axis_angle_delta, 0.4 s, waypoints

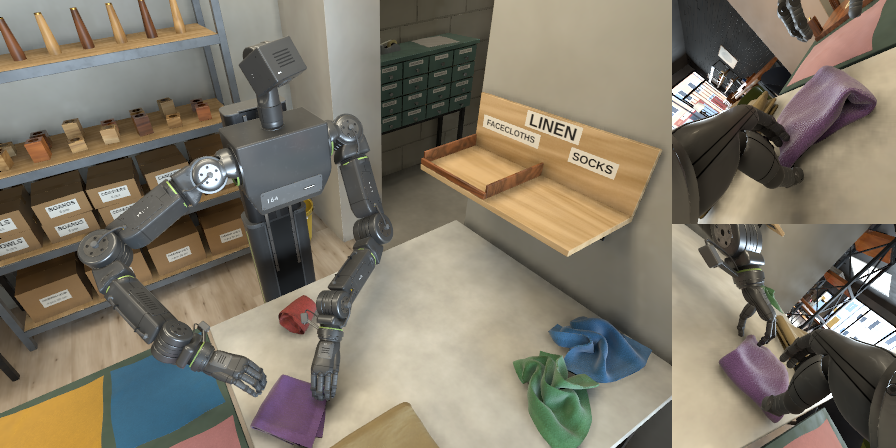R 491 -305 91, 23 25 -94, 64 69 34, 49, tips 13 8 105, 17 70 105, 3 70 105, -10 71 102, -23 73 92. L 544 -160 22, 21 -18 -96, -72 64 -28, 38, tips 12 -14 105, 17 -64 105, 3 -65 105, -11 -65 102, -23 -67 91. Base. Camera 1081 -342 907, -73 36 -58, 49 87 -8

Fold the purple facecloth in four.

right position: 0.0 0.0 0.0; thumb: 0.0 0.0 0.0; index: 0.0 0.0 0.0; middle: 0.0 0.0 0.0; ring: 0.0 0.0 0.0; little: 0.0 -0.1 0.0
left position: 0.1 0.0 -0.2; rotation: 0.68 -0.68 0.26 0.1; thumb: 0.0 0.0 0.0; index: 0.0 -0.1 0.0; middle: 0.0 -0.1 0.0; ring: 0.0 0.0 0.0; little: 0.0 0.0 0.0
base: 0.0 0.0 0.0
